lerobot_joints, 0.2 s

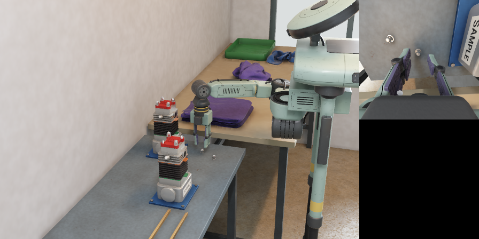R joints 88 89 -83 120 92 -97 -48, 594 -201 55, 0 0 -100, 98 -18 0, 36. Torso joints 602. Base. Camera 188 1638 992, 24 -88 -40, -97 -25 -3
{"j1.pos": 88.3, "j2.pos": 88.6, "j3.pos": -82.9, "j4.pos": 120.0, "j5.pos": 92.3, "j6.pos": -96.9, "j7.pos": -48.0, "grip.pos": 30, "t1.pos": 602.5, "forward.pos": 0.0, "left.pos": 0.0, "turn_left.pos": 0.0}

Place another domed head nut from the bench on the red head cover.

{"j1.pos": 88.3, "j2.pos": 88.4, "j3.pos": -83.1, "j4.pos": 120.0, "j5.pos": 92.1, "j6.pos": -96.8, "j7.pos": -48.5, "grip.pos": 30, "t1.pos": 602.5, "forward.pos": 0.0, "left.pos": -0.1, "turn_left.pos": 0.0}
